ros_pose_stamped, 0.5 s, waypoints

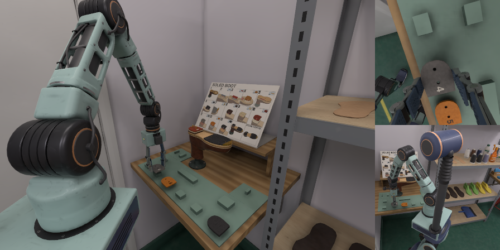R 456 -41 846, 1 0 -100, 70 -71 1, 56. Base. Camera -234 -275 1284, 94 11 -32, 10 -99 -4
pose: {position: {x: 0.4558, y: -0.0412, z: 0.8460}, orientation: {x: 0.925, y: 0.381, z: 0.005, w: 0.004}}
gripper: {position: 0.0564}
base: {forward: 0.0000, left: 0.0000, turn_left: 0.000}

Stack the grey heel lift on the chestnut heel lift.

pose: {position: {x: 0.4885, y: -0.0878, z: 0.9737}, orientation: {x: 0.925, y: 0.381, z: 0.004, w: 0.004}}
gripper: {position: 0.0468}
